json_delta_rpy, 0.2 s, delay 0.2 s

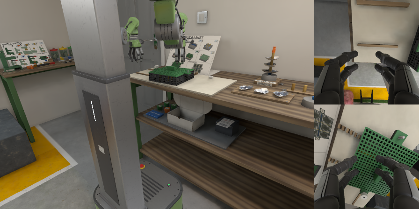R 537 78 928, 0 0 -100, -88 -48 0, 42, tips 19 -29 147, 18 29 147, -18 29 146, -18 -29 146. L 435 420 925, -1 0 -100, 2 -100 0, 41, tips 18 28 147, 18 -29 147, -18 -29 147, -18 29 147. Base. Camera -502 -716 1180, 65 65 -40, 69 -72 -6

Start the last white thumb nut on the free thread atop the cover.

{"right": {"position": {"x": 18.4, "y": -47.1, "z": -0.3}, "rotation": {"roll": -0.1, "pitch": 0.1, "yaw": 6.5}, "grip": 0.34}, "left": {"position": {"x": 3.2, "y": -43.7, "z": -0.7}, "rotation": {"roll": -0.1, "pitch": -0.1, "yaw": 0.3}}}
